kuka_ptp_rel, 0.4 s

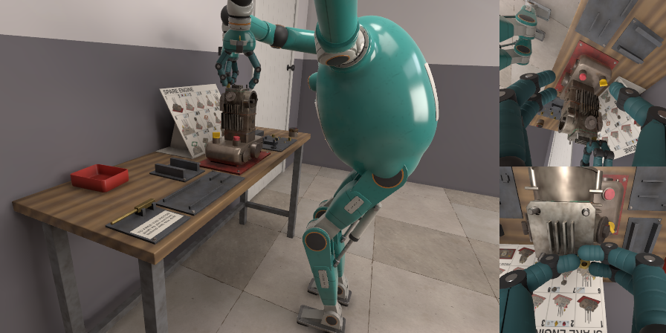R joints 119 17 -67 72 93 -99 -13, 460 129 975, 0 0 -100, -7 100 0, 3, tips 0 -12 129, 12 4 128, -12 14 131. L joints 93 125 -61 136 123 -72 -121, 327 326 1003, 11 -24 -97, 91 42 0, 63, tips 0 41 145, 12 -39 147, -12 -39 147. Torso joints 419. Base. Camera -89 1158 1063, 38 -86 -33, -91 -42 4

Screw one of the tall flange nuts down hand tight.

R: PTP_REL {A1 1.29, A2 -0.89, A3 -0.88, A4 -2.20, A5 1.03, A6 0.43, A7 50.20}
R: GRIP(0.0)
L: PTP_REL {A1 0.28, A2 0.23, A3 0.25, A4 -0.06, A5 0.30, A6 -0.26, A7 -0.09}
L: GRIP(63.3)
SET_torso({t1 -1.5})
